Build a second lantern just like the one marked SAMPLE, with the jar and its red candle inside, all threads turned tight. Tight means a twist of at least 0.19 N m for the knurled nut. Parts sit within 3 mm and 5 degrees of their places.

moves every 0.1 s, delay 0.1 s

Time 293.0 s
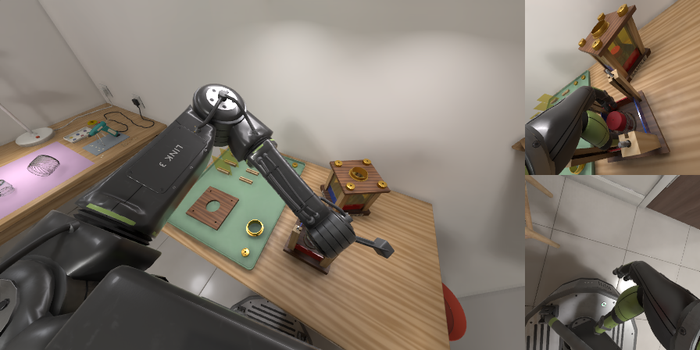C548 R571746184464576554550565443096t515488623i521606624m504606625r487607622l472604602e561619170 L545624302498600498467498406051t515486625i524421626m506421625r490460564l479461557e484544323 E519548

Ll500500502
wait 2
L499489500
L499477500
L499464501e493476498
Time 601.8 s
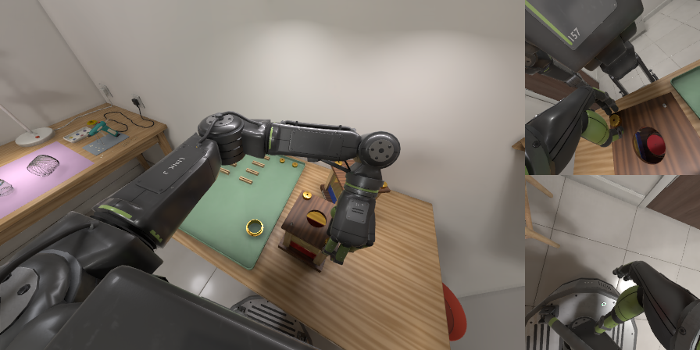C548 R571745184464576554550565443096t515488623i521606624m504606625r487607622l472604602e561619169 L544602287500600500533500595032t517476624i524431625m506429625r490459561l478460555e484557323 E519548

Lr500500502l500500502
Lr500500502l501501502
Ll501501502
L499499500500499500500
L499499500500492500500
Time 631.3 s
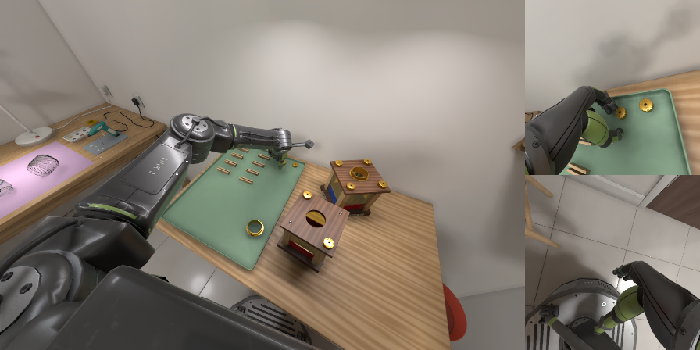C548 R571745184464576554550565443096t515488623i521606624m504606625r487607622l472604602e561619169 L525638391500600500500500400036t515479624i524428625m506428625r490460566l478461559e464560328 E519548

hold
hold
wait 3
L502499501
L504499502t500499500
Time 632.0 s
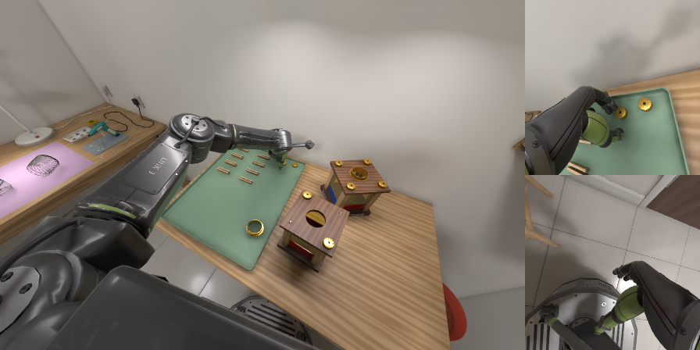C548 R571745184464576554550565443096t515488623i521606624m504606625r487607622l472604602e561619169 L525638391500600500500500400036t515479624i524428625m506428625r490460566l478461559e464560328 E519548

L506499503t501494499i499502500m500502500
L507499503t500499500i499500500m500499500
L507500502t500494499i500503499m500502499r500500499
L506501500t500502500i500501500m500501500r500500501
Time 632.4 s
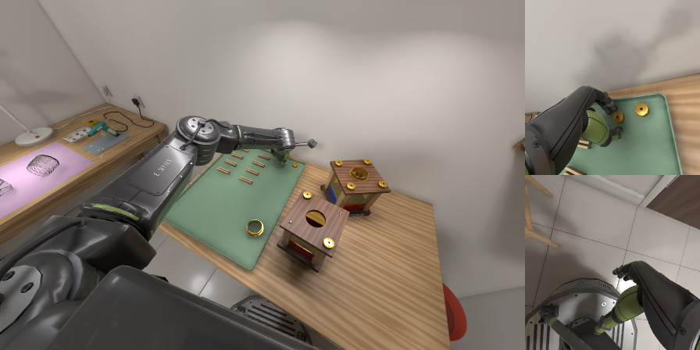C548 R571745184464576554550565443096t515488623i521606624m504606625r487607622l472604602e561619169 L528638392500600500500500400032t515476624i523428625m506428625r490460566l478461559e468561328 E519548

L503502500
L500502500t500503501m500500501r500500501
hold
Li501498501
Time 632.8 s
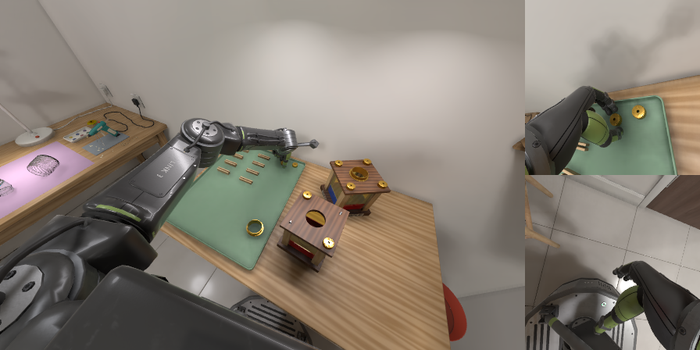C548 R571745184464576554550565443096t515488623i521606624m504606625r487607622l472604602e561619169 L529639392500600500500500400031t515476624i523431625m506430625r490460566l478461559e470563327 E519548

Lt500502500
hold
Lm500499500
L500501499i500498500
L500499499t500495500i500505500m500505500
Lm500505500
Lm500505500
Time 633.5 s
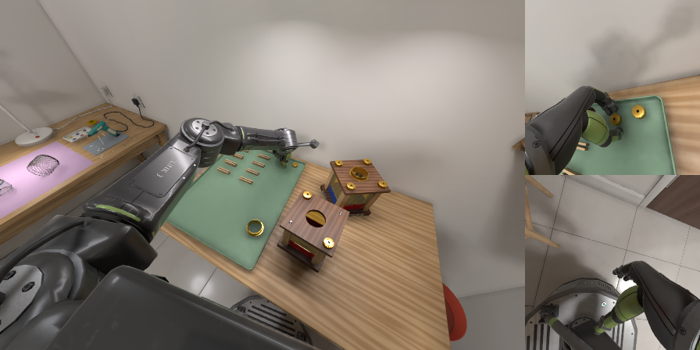C548 R571745184464576554550565443096t515488623i521606624m504606625r487607622l472604602e561619169 L530639392500600500500500400029t515476624i524432626m506431625r490460566l478461559e470562327 E519548

L499499500t500496500i500506500m500505500
Lt500496500i500506500m500505500
Li500506500m500505500
Lt500496499i499503499m500502499r500500499
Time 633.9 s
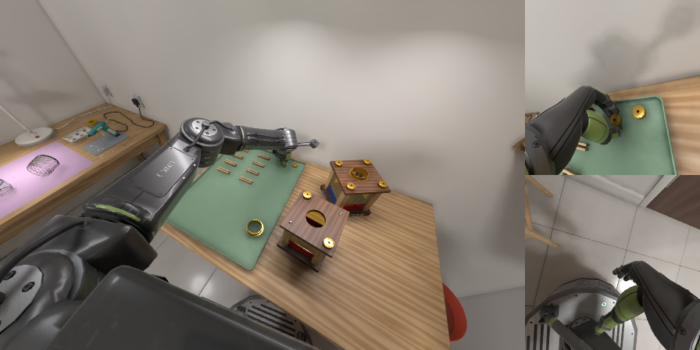C548 R571745184464576554550565443096t515488623i521606624m504606625r487607622l472604602e561619169 L529638392500600500500500400021t515472625i524437626m506437626r490460566l478461559e470562327 E519548

Lt501488497i499505498m500504498r500500497l501500498
Lt502480493i498509496m500508496
Lt502478493i498510496m499509496r500500497l501500497
Li498511497m499511496r500500497
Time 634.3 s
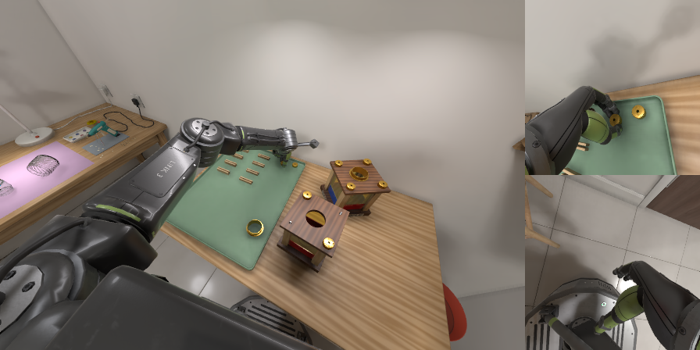C548 R571745184464576554550565443096t515488623i521606624m504606625r487607622l472604602e561619169 L529639392500600500500500400018t516470624i524439625m506437625r490460564l479461558e470562327 E519548

Lt501483495i499509497m499509496r500500497l501500498
Lt501486496i499508498m500508497r500500497l500500498
Lr500500497l500500498
Ll500500498
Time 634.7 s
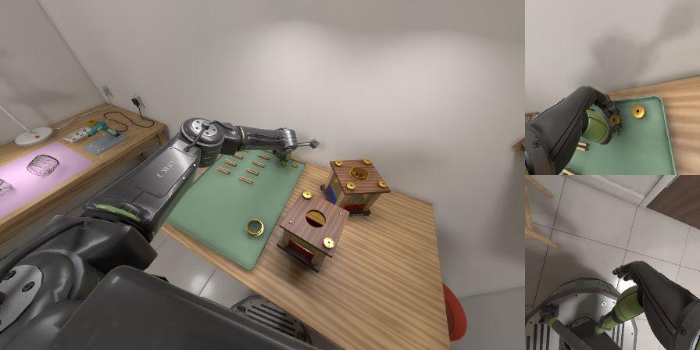C548 R571745184464576554550565443096t515488623i521606624m504606625r487607622l472604602e561619169 L529639392500600500500500400017t516471624i524439625m506437625r490460561l479461555e470562327 E519548

L499498500r500499497l500499498
L499493500
L501486497
L508475486500501500500t500485496r500499499l500499499
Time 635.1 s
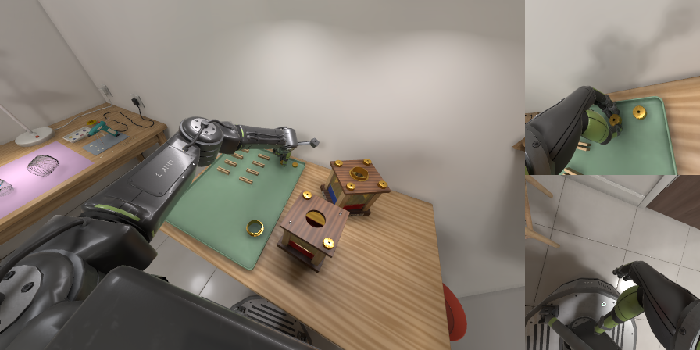C548 R571745184464576554550565443096t515488623i521606624m504606625r487607622l472604602e561619169 L529637392500600500500500400017t516471624i524439626m506437625r490459558l479460553e469562327 E519548

L516467474e498475502
L522467466500501500500t500484496r499499499l500499499e503474500
L525470461t501482494i498508497m500509496r499499499l500499499e506477499
L524472458500501501500t502480493i498509497m500510496e508478497
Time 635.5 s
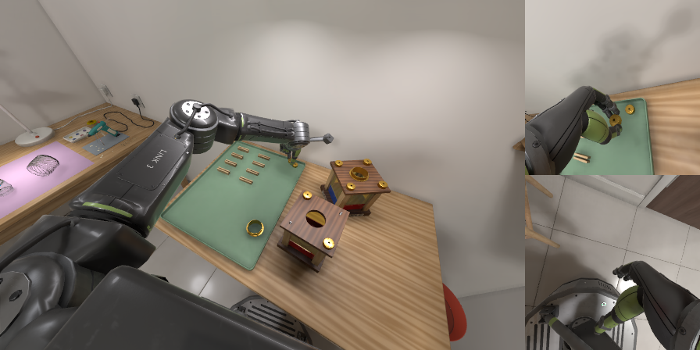C548 R571745184464576554550565443096t515488623i521606624m504606625r487607622l472604602e561619169 L537624380501600500498500400017t515471624i524439625m506437625r490458557l478458552e468553328 E519548

L522472457500502501500t502479493i498510497r500498499
L521473456499502500500
L519474455m500511495
L517475454499501500500
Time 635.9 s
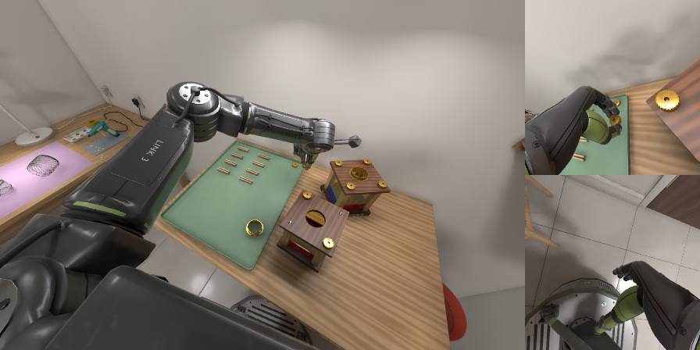C548 R571745184464576554550565443096t515488623i521606624m504606625r487607622l472604602e561619169 L547613361500600500496500400017t515470624i524439626m506437625r490457556l478458551e472544327 E519548

L516475453e514481493
L514477453500502500500e515481492
L512478452e515484492
L510480451499502501500e516485491
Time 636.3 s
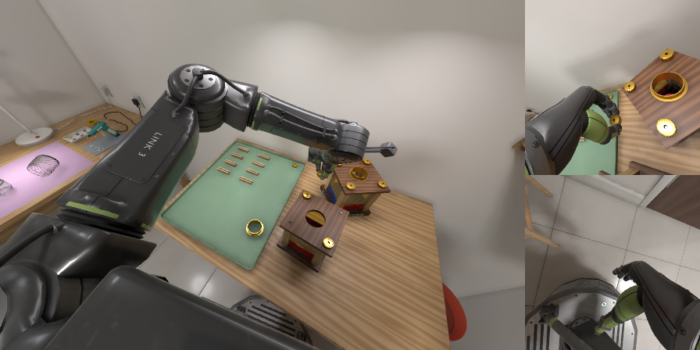C548 R571745184464576554550565443096t515488623i521606624m504606625r487607622l472604602e561619169 L554603341501600501494501400017t515470624i524439626m507437625r490457556l478458551e477536324 E519548

L508482450e516486490
L505489448499501500500e517492491
L503495448500502500500e517507495
L501501461e514518499
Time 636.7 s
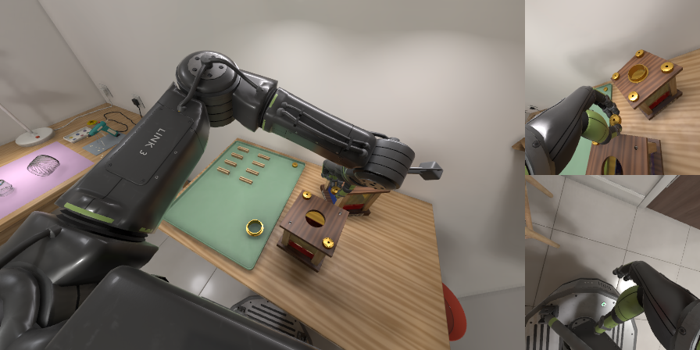C548 R571746184464576554550565443096t515488623i521606624m504606625r487607622l472604602e561619170 L557597318500600500492500400017t515470624i524439626m507437625r490457556l478458551e484531320 E519548

L500505476e511521500
L500504489499500500500t502482494i499508497m499509496e505513501
Lt502486496i499507498m499508497
hold
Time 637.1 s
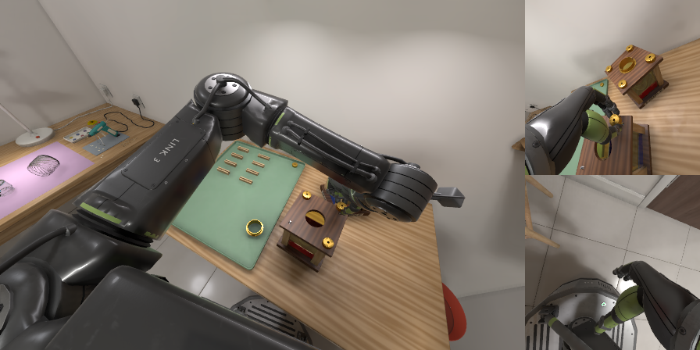C548 R571746184464576554550565443096t515488623i521606624m504606625r487607622l472604602e561619170 L557598309500600500491500400017t515470624i524439626m506437625r490457556l478458551e489538320 E519548

hold
Lt501485496
hold
hold
hold
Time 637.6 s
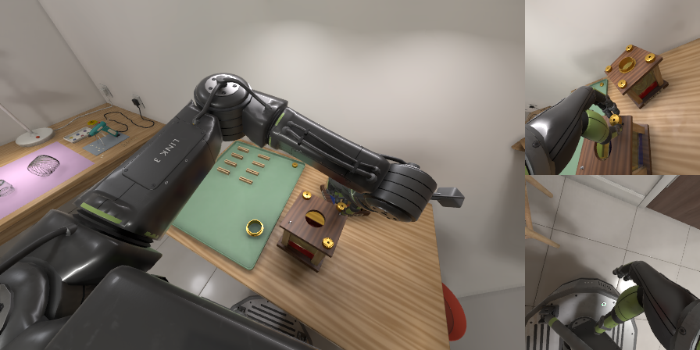C548 R571746184464576554550565443096t515488623i521606624m504606625r487607622l472604602e561619170 L557598309500600500491500400017t516470624i524439626m506437625r490457556l478458551e489538320 E519548

hold
L499501499e500505501
L500503498e502510501
L500504497e504512500
L500504497e503511500
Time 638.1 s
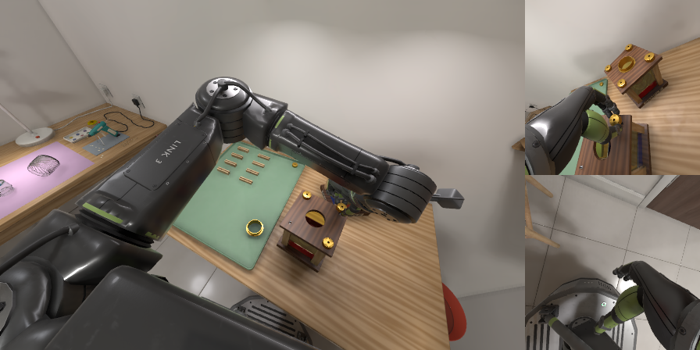C548 R571746184464576554550565443096t515488623i521606624m504606625r487607622l472604602e561619170 L557599308500600500491500400017t516470624i524439626m506437625r490457556l478458551e489540320 E519548

L501503499
L500502501
Lt500485496
L497500501
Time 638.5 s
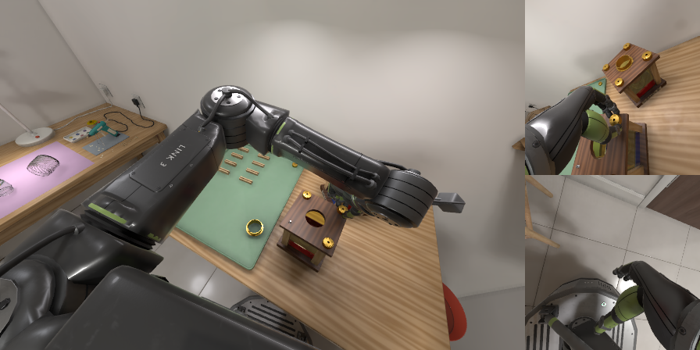C548 R571745184464576554550565443096t515488623i521606624m504606625r487607622l472604602e561619169 L558600307500600500491500400017t516470624i524439626m506437625r490457556l478458551e490543320 E519548

L497500500
L498500499
L499500498
L500500498
